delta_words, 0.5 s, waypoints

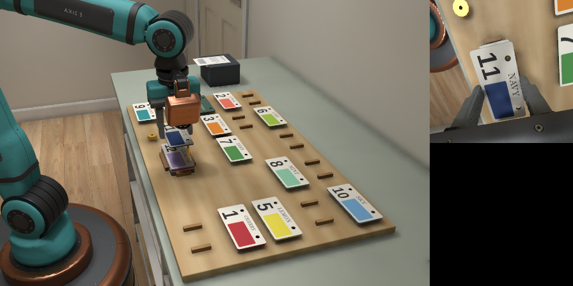R -92 465 889, 0 100 1, 96 0 30, 54. Camera 565, 0 49 87, 100 0 0

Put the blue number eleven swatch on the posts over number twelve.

R down 37 close 10
